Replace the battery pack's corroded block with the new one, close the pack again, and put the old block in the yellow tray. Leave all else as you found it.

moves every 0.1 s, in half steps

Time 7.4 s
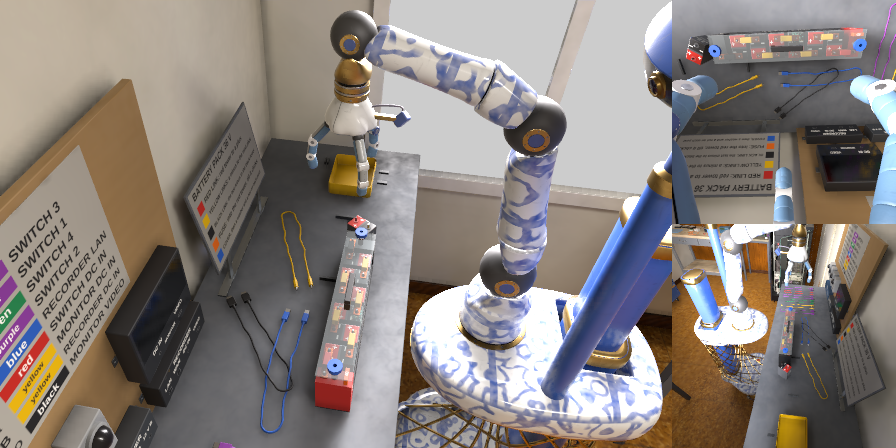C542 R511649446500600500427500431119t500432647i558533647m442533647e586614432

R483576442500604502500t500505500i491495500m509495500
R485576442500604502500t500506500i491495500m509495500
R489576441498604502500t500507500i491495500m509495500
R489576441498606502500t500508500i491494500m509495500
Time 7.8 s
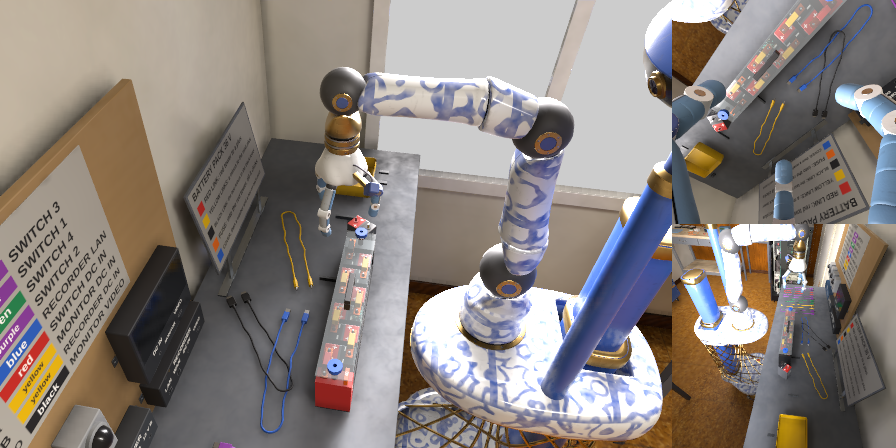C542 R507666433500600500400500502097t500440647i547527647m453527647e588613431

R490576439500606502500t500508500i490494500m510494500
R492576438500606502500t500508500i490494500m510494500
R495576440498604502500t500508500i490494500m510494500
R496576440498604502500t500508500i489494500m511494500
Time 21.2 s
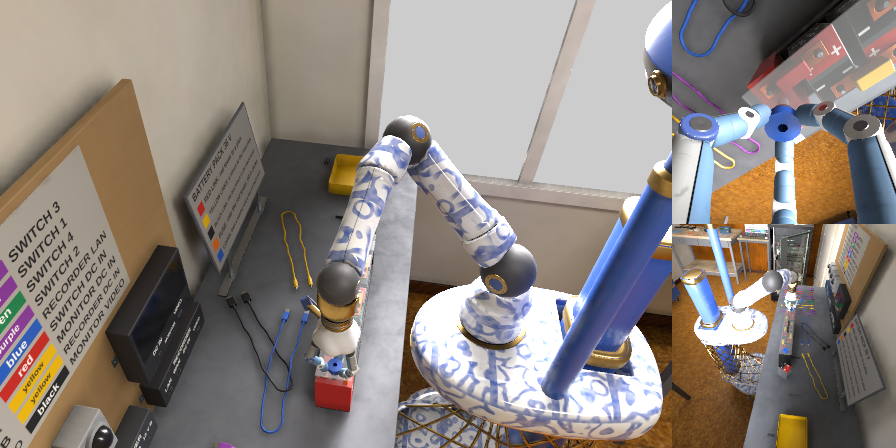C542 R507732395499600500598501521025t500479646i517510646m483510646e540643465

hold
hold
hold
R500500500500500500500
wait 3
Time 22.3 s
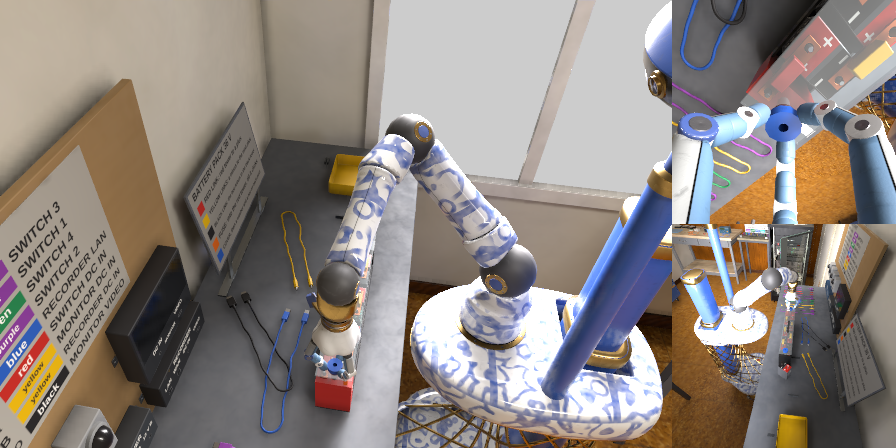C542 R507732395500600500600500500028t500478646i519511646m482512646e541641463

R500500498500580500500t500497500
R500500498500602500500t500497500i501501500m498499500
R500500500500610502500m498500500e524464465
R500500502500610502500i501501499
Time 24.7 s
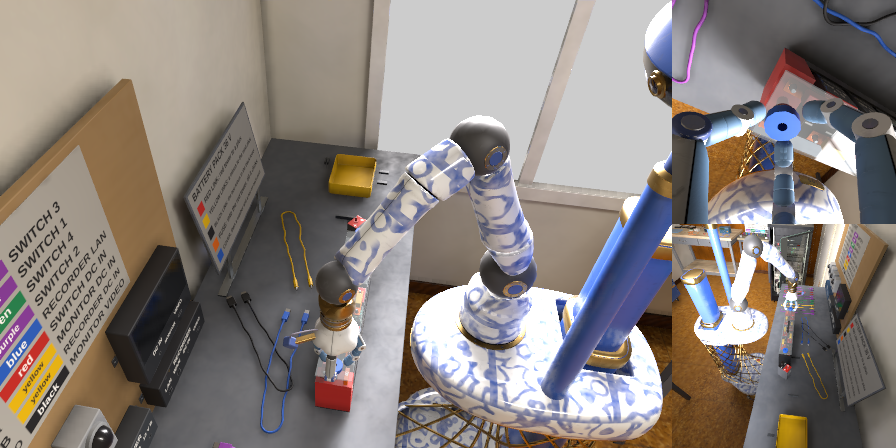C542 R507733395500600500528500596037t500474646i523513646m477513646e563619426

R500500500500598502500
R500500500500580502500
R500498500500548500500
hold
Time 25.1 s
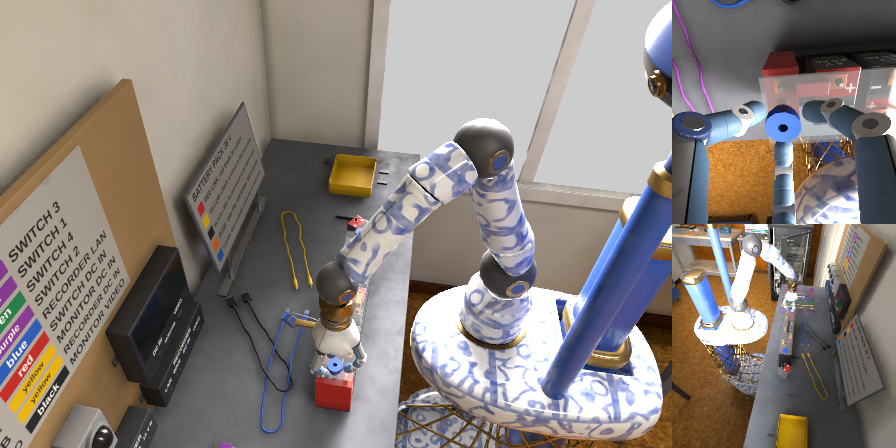C542 R506733395500600500569500572037t500474646i523513646m477513646e564619424

R500500502500502500500
hold
Rt500502500i498499500m502499500
R500500500500498500500t500504500i496498500m504498500
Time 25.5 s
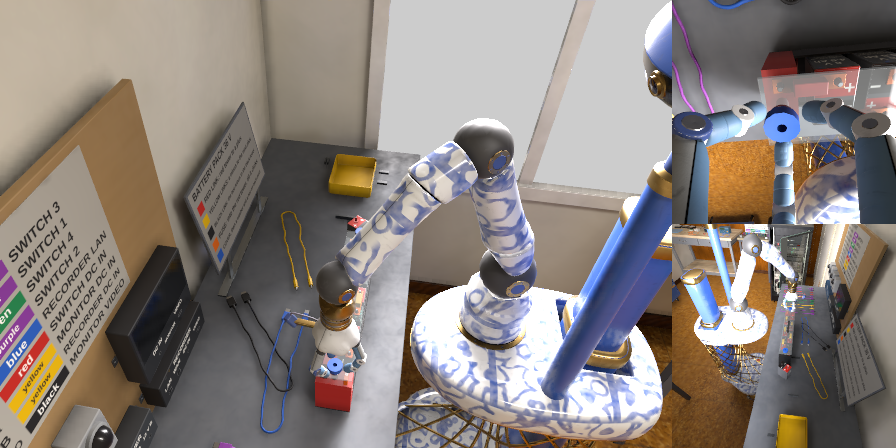C542 R507733395500600500570501572035t500475646i522513646m478512646e564619424

R500500500500494500500
R500500500500480500500t500504500i496498500m504498500e498502509
R500498500500464500500t500504500i496498500m504498500
R500498500500432500500t500502499i497498498m504498498
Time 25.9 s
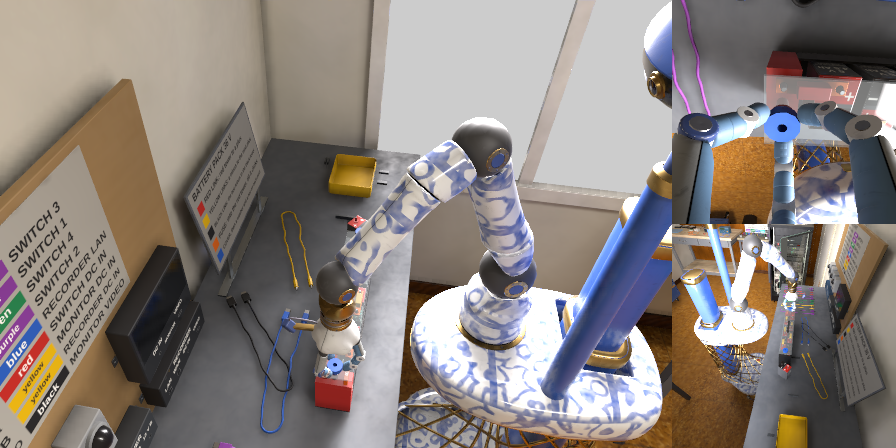C542 R506733395499600500553501585028t500478647i518511647m481511647e563619425

R502500500500400500500t500505498i494496497m507496497
R500500500500386498500t500505497i494495496m508496496
R500498500500384498500t500507497i492494496m508496496
R500500500500384498500t500508496i491494495m510495495
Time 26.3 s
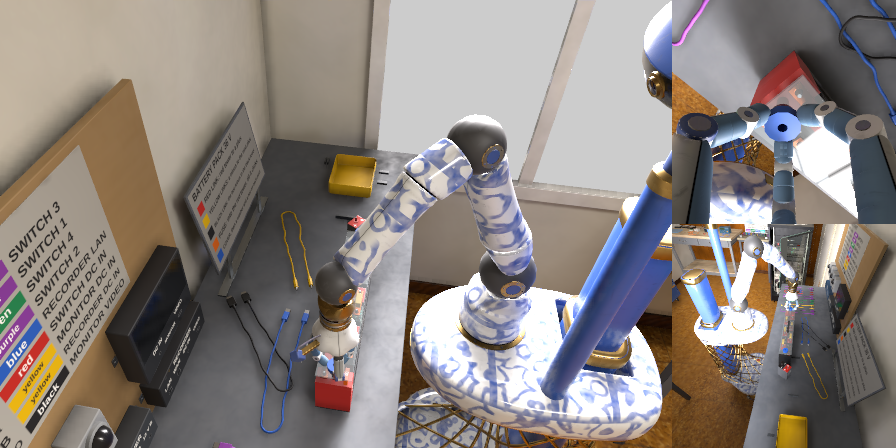C542 R506733395500600500472500596027t500478646i518511646m482510646e562620427

R502498500500384500500t500509497i490493495m511494495e490502522
R502498500498384498500t500510496i488492494m512493494
R502498502498382498500t500511496i486491493m514492493
R502498502500384498500t500511495
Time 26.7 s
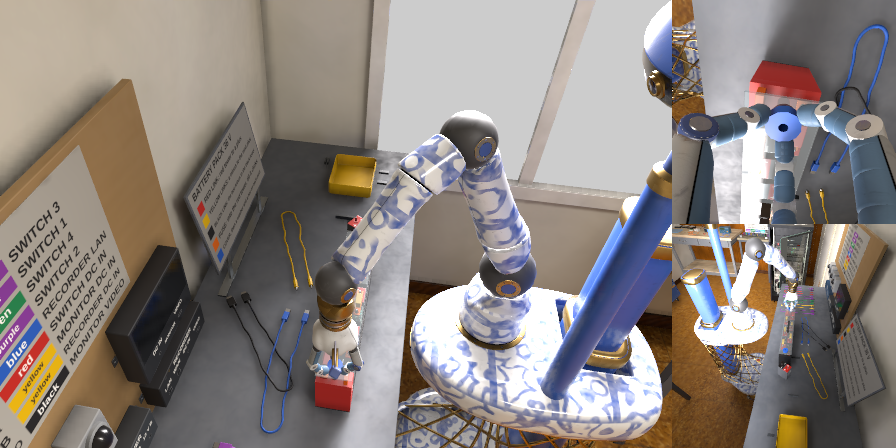C542 R506733395500600499409500541026t500479646i518511646m483511646e560620432

R502498502500384500500
R500498502500382498500i486490493m513491493
R502498502500386498500
R502500502500384498500e484510532
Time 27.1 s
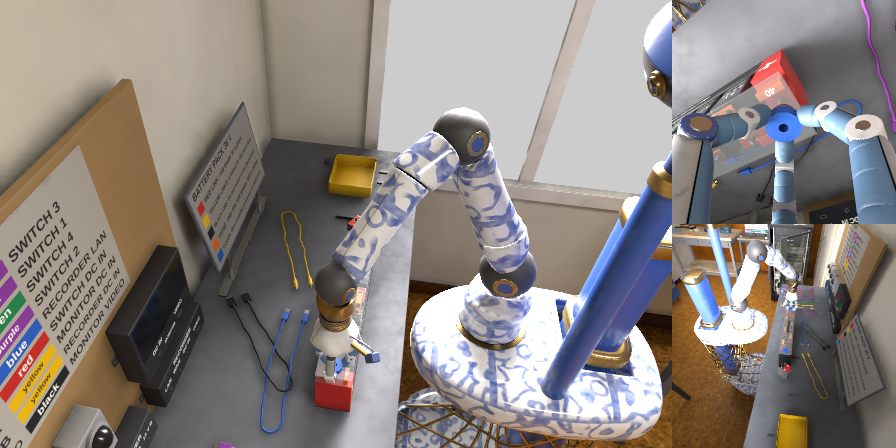C542 R507733395500600500410500456025t500479646i518511646m483511646e558622436

R502500502500384500500
R500500502500384498500
R500498502500382498500
R500500502500382500500e479520539
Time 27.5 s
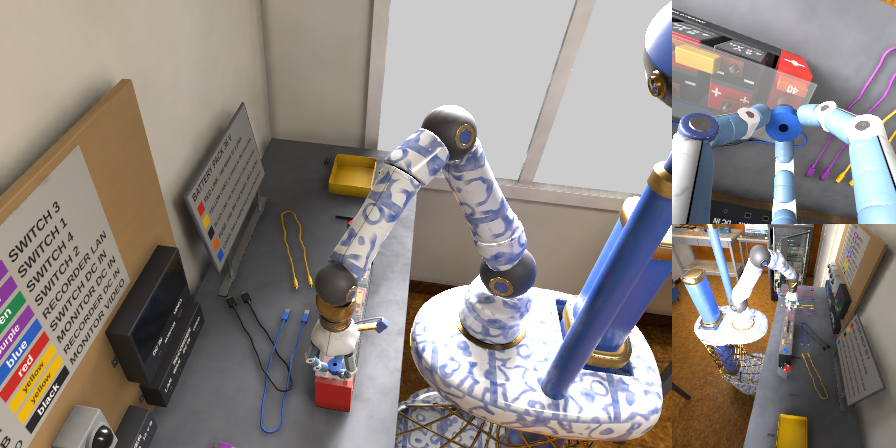C542 R507732395500600500476500403025t500479646i518511646m483511646e554624443

R500500502500384500500
R500500502500384498500
R500500502500384498500
R500500502500384500500e472532544
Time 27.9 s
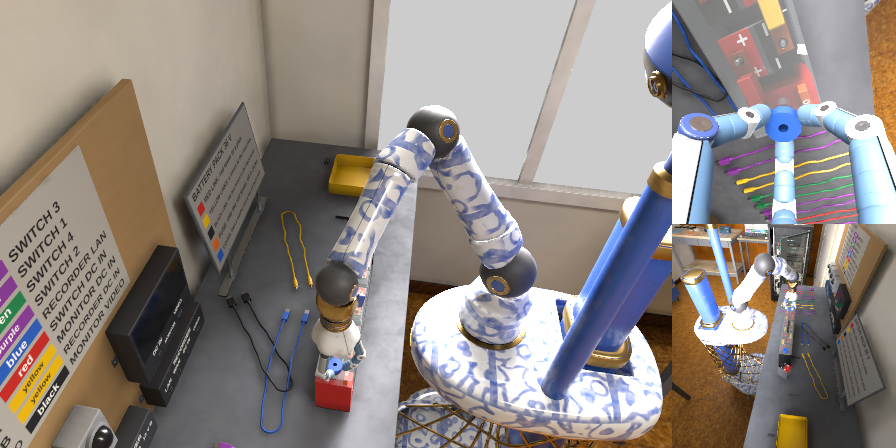C542 R507732395500600500559500419025t500479646i517511646m483510646e549630452

R500500500500384500500
R500500500500386500500
R500500500500388500500
R500500500500398500500e474542534
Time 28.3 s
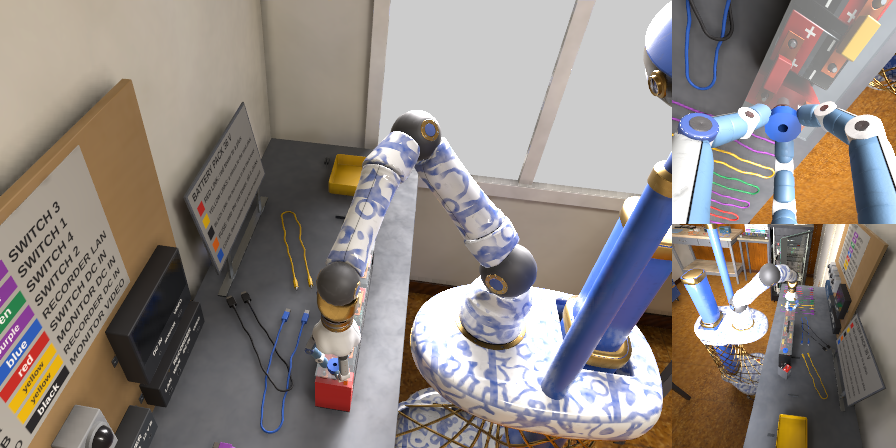C542 R507732395499600500600501491025t500479646i517511646m483510646e543637461

R498500500500416500500
R500500498500452500500
R500500498
hold
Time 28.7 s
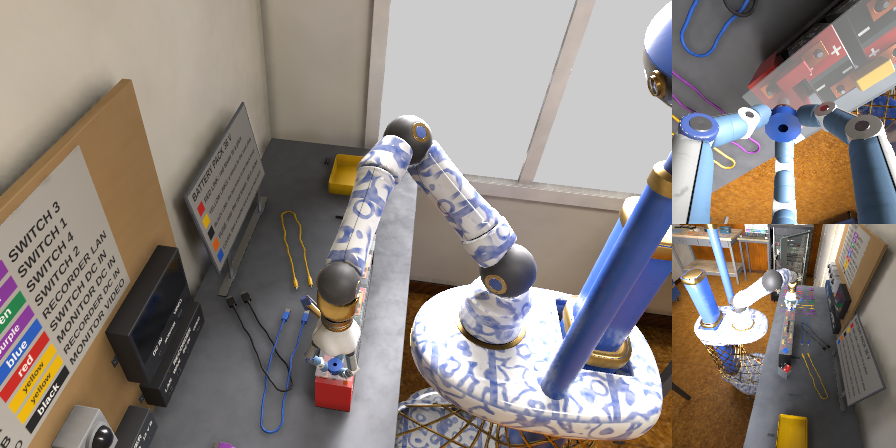C542 R507732395499600500598501521025t500479646i517511646m483510646e540642464

hold
R500500498500510500500t500505498i493495497m507495497
R500500498500522500500t500501500i499500500m501500500
R500500498500538500500t500499500i501501500m499500500
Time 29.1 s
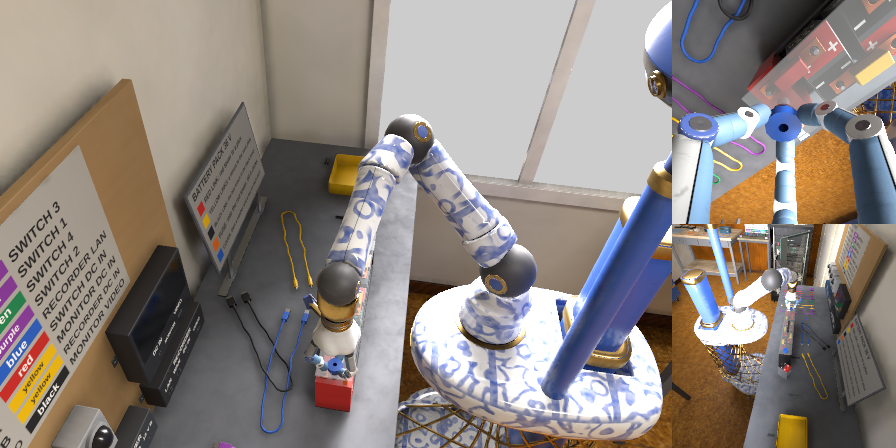C542 R507732395499600500599501511027t500478646i519511646m483512646e540642464

R500500500500556500500t500498500i501501500m498500500
R500500500500580500500t500498500i501501500m497500500
R500500500500602500500t500498500
R500500502500610500500e526464464
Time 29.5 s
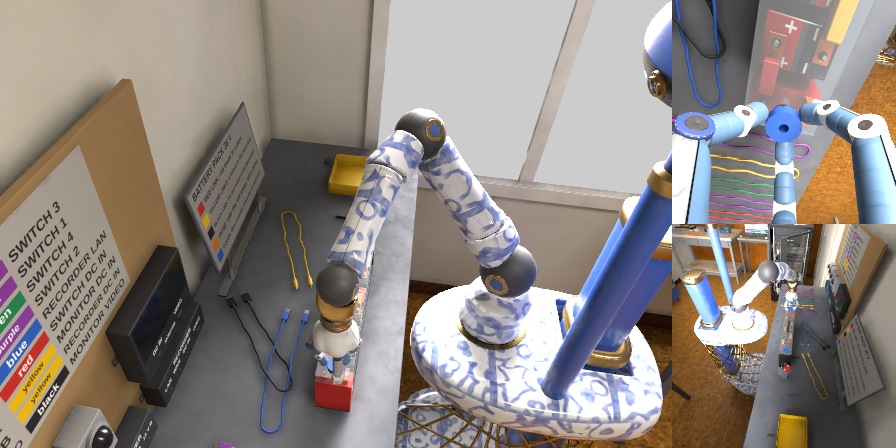C542 R507732395500600500586500449032t500476646i520512646m480512646e544635458

R500498502500612502500
R500498502500614502500i501501500m499501500
R500498500500614500500m499501500
R500498500500612500500m499500500e519478464
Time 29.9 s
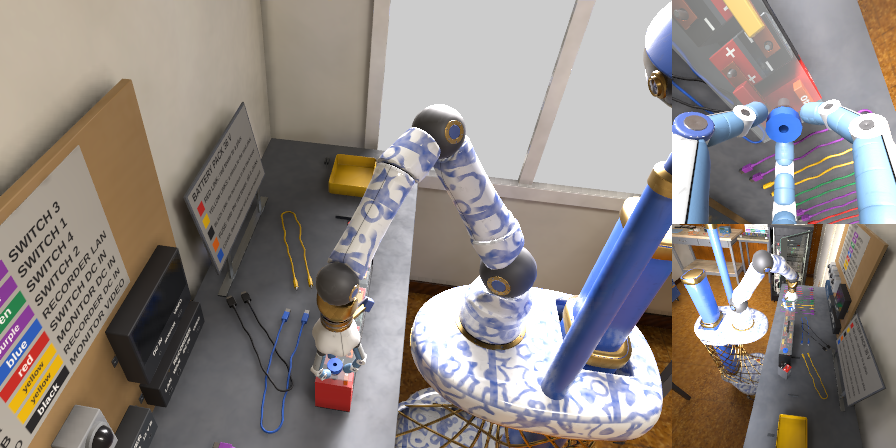C542 R507732395500600500518500402033t500476646i521513646m479513646e551628449

R500500500500614500500t500499500i502500500m499500500
R500500502500612500500m499500500
R500498502502612500500m499500500
R500498500502612502500t500499500
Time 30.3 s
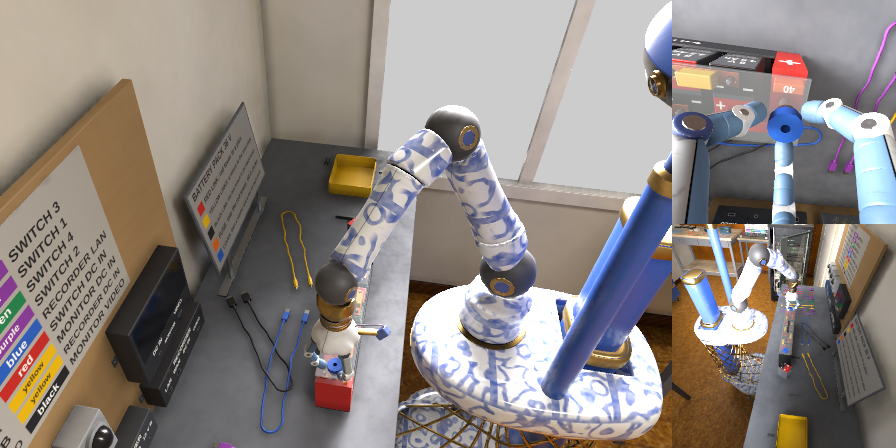C542 R507732395501600500438501421035t500475646i522513646m478513646e555624441

R500500500500612502500
R500500500500612502500e512492479
R500498502500612500500
R498498502500614500500
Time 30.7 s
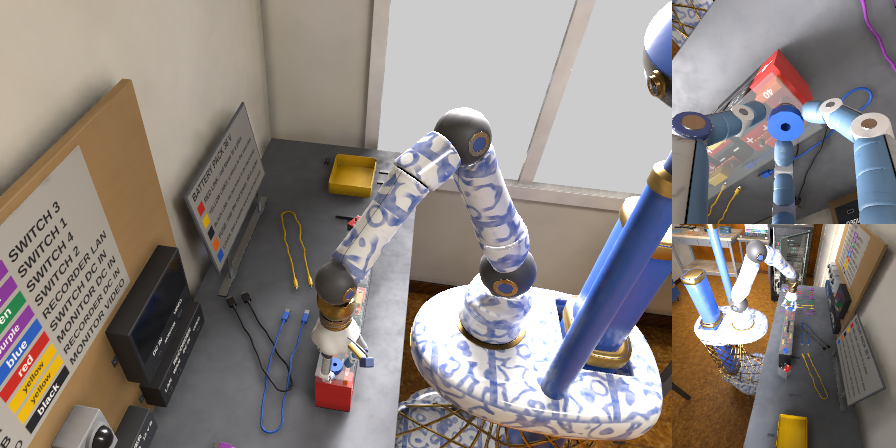C542 R507732395501600500400501494036t500474646i522513646m478513646e558621436

R500500500500612502500
R500500500500614502500
R500500500500614500500
R500500500500612500500
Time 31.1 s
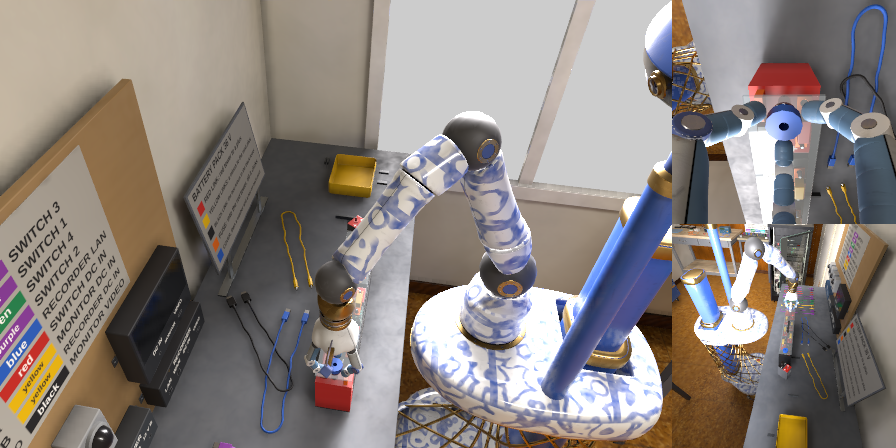C542 R507732395501600499430501572036t500474646i522513646m478513646e560620431

R500498500500612502500
R502498500500612502500
R500500500500612502500
R500500500502614500500
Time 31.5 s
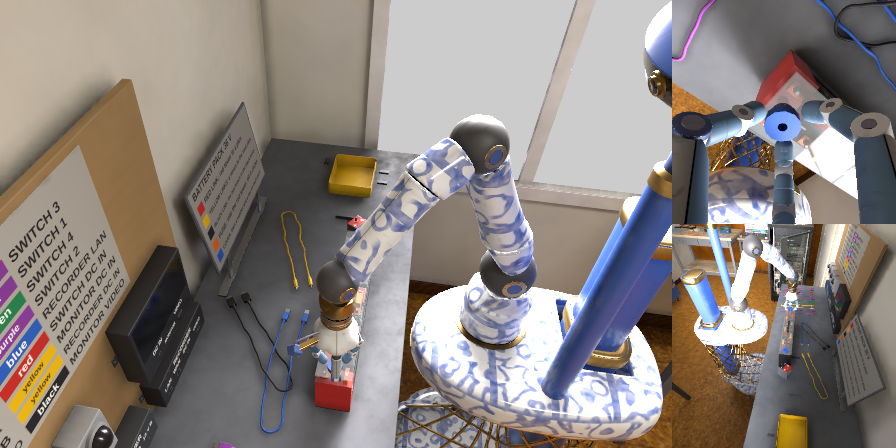C542 R507732395500600499507501600036t500474646i522513646m478513646e563619427

R500500500502610500500e502500491
R500498502500598502500
R500498502500580502500
R500500500500546500500
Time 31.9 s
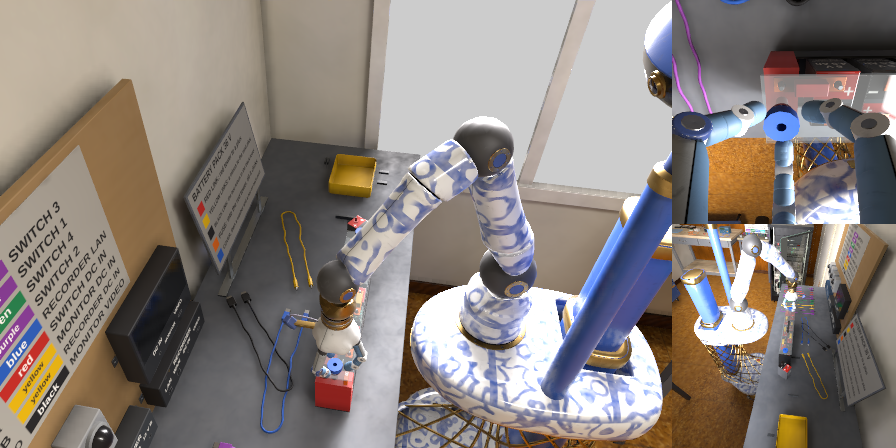C542 R507732395499600500567501574036t500474646i522513646m478513646e564619425

R500500500500516500500
R500500500
R502500500500500500500
R500500500t500501500i498499500m502499500
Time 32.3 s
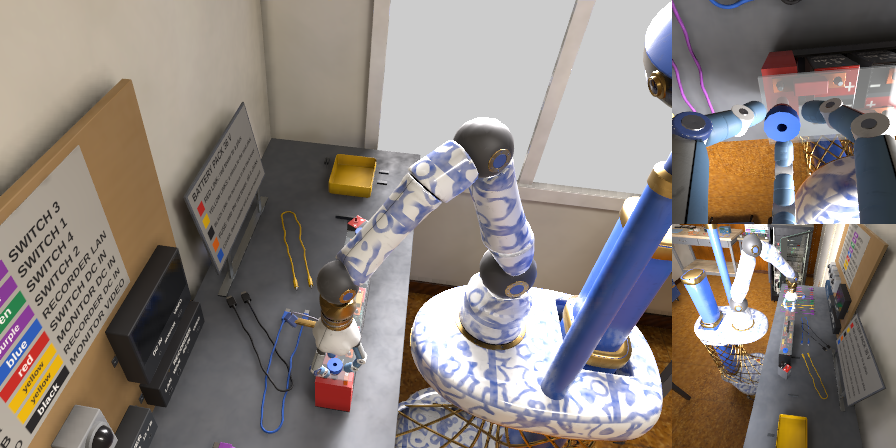C542 R507732395499600500570501572036t500474646i522513646m478513646e564619424

R500500500500498500500t500503500i496498500m504498500
R500500500500494500500
R500498500500482500500t500503501i496498500m504498500
R500498500500464500500t500503501i497498500m503498500
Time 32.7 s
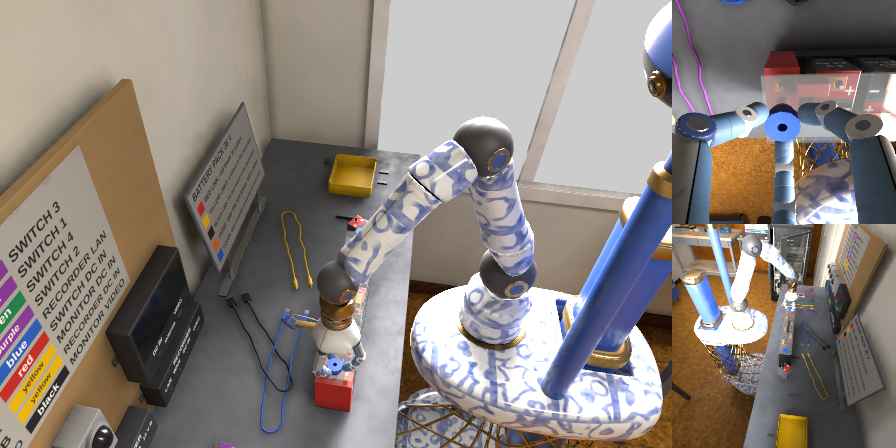C542 R507732395499600500562501578029t500477647i519511647m481511647e564619425

R500500500500430500500t500504500m499500500
R500500500500400498500t500504498i495496497m506497497
R500500500500388498500t500508496i489492494m512494494
R500500500500384500500t500512494i484489491m517491491
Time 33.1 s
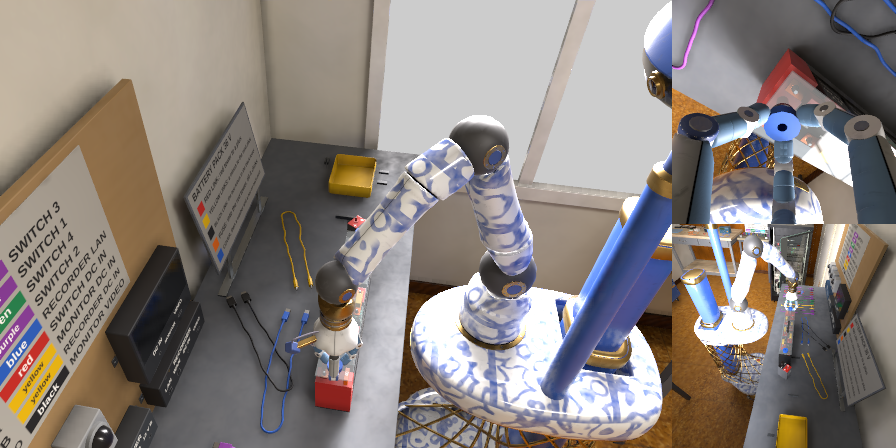C542 R507732395500600500493500600026t500478646i517511646m483510646e563619427

R502498500500384500500m516492492
R502498500500384498500e490504522
R500498500500384498500m514491493
R502498502500386498500
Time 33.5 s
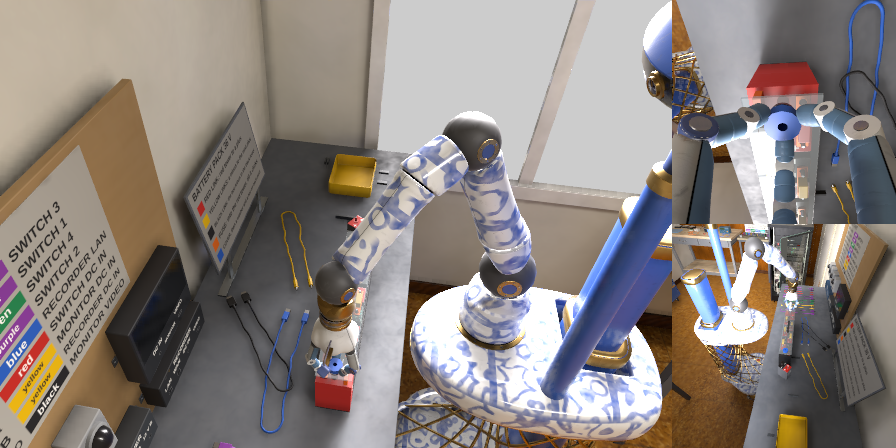C542 R506732395500600500419500559025t500478646i517510646m484510646e561620430

R502498500500384498500
R502498500500384498500
R502498502500382498500e487506527
R502498502500384498500
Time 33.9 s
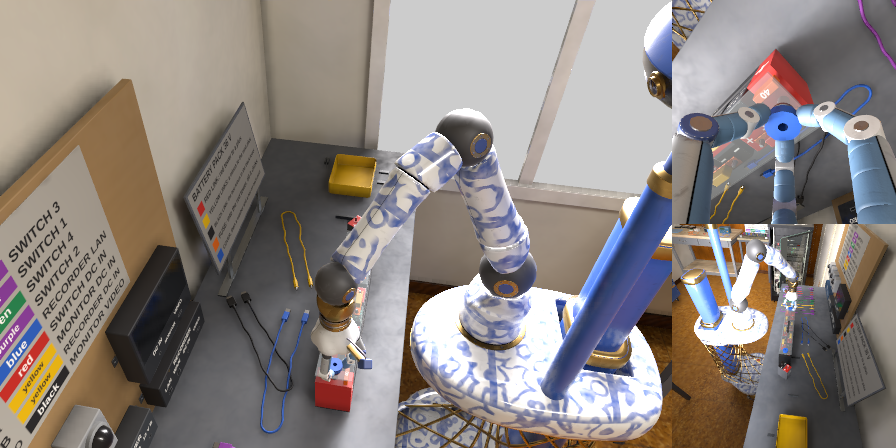C542 R506732395500600500403500476025t500479646i517511646m484510646e558621435

R502498502500384498500
R502498502500386498500
R502498502500384498500
R502498502500384498500e481516538
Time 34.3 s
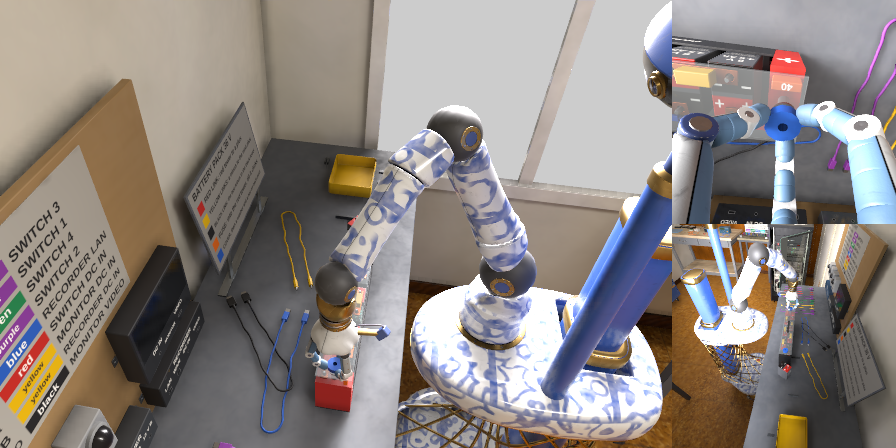C542 R507732395500600500456500410025t500479646i517510646m484511646e556623440

R502500502500384498500
R500500502500386498500
R500500502500384500500
R500500502500384500500e474528544
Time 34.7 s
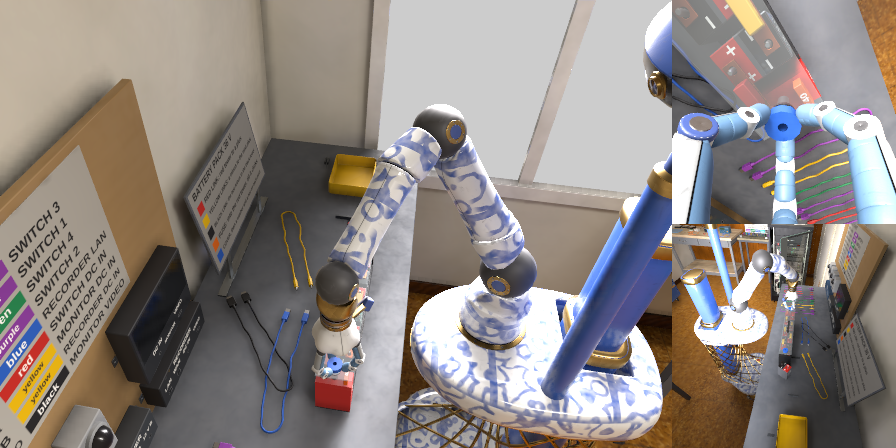C542 R507732395500600500540500408025t500479646i517510646m484511646e551627449

R500500502500382500500m513489493
R500500502500384498500
R500500500500384500500
R498500500500388500500e471542540
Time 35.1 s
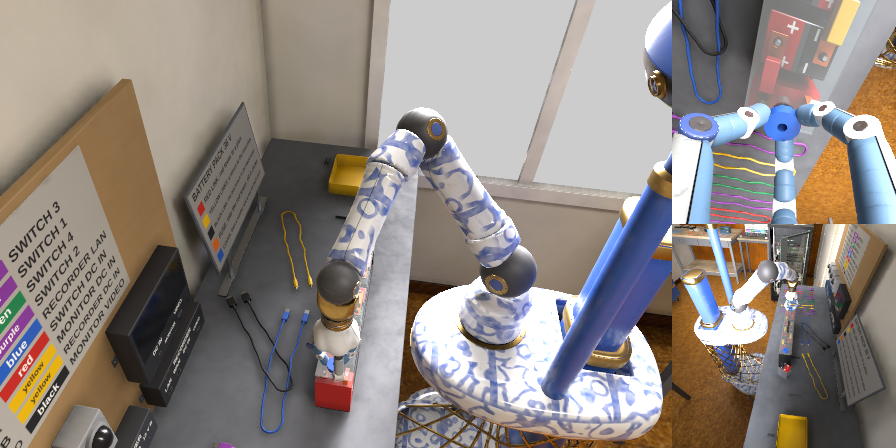C542 R507731395499600500596501472025t500478646i517510646m483510646e545635458

R498500500500398500500
R498500500500418500500
R500500498500450500500
hold
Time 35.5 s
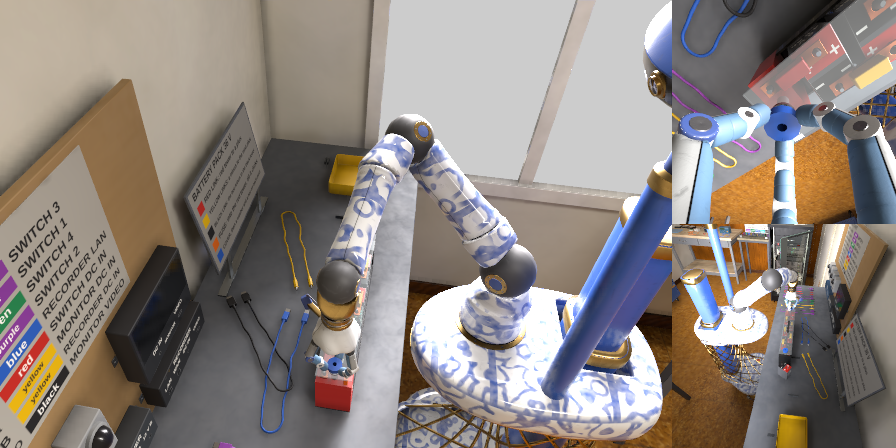C542 R507731395499600500598501521025t500479646i517510646m483510646e541642464

hold
hold
R498480500
R497464505500508500500
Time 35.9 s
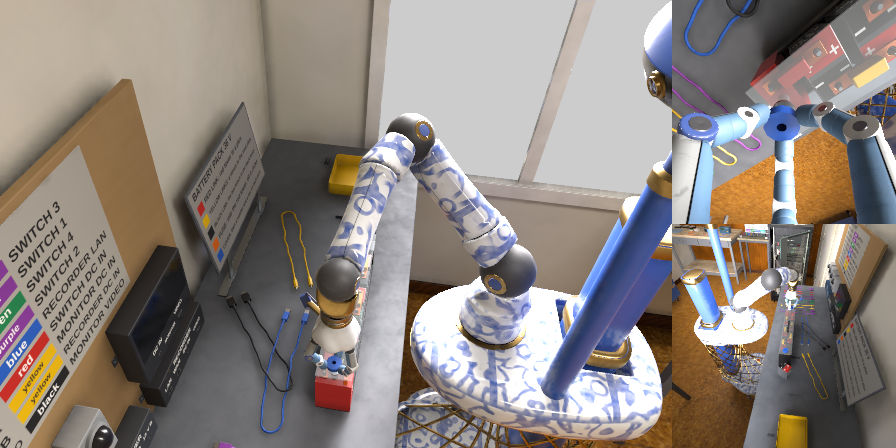C542 R506729395499600500598501521025t500478646i517510646m483510646e541641464

R488464531500534500500
R475472560500562500500
R463488583500584500500e541480521
R459504592500598500500t500512495i487490492m514490492e534484518
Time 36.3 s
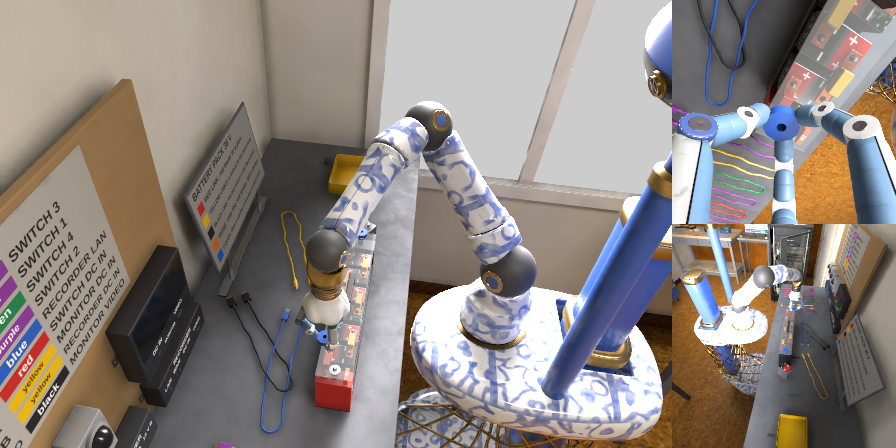C542 R500724409500600500596500471025t500478646i517510646m483510646e549636468

R455514596502602500500
R457516596502602500500
R455520596502602502500
R457526596502602502500
